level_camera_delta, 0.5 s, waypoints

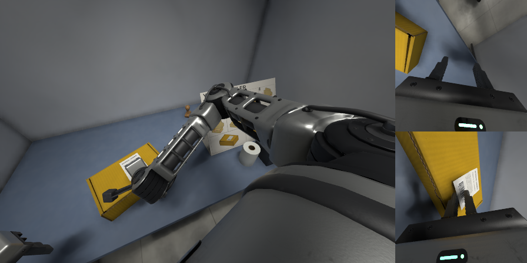R -212 440 233, -51 69 51, -49 -72 49, 16. L -365 408 -7, -7 99 8, -42 4 -91, 60. Base. Head -39 45. Camera 543, 0 70 71, 100 0 0

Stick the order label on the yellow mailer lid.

R520491481500501500501 L500500500500500500500 B500500500 E498500
